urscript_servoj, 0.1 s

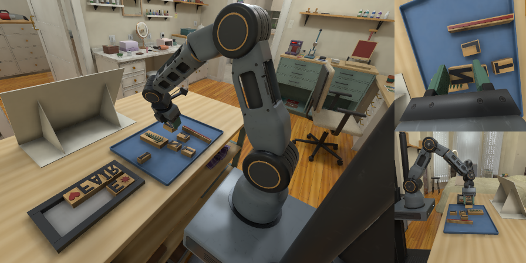R joints 1 21 112 -38 52 -63, 479 -96 948, 2 -48 -88, -100 3 -4, 49. Torso joints 473. Base. Camera 29 413 1351, 45 -71 -55, -81 -58 8
servoj([0.0135, 0.3626, 1.9618, -0.6608, 0.9003, -1.1054])
rq_move(123)
set_torso([0.473])
set_base([0.000, 0.000, 0.0000])

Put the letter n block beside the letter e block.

servoj([-0.1437, 0.3536, 1.9742, -0.6072, 0.9667, -1.0199])
rq_move(150)
set_base([0.000, 0.000, -0.0004])
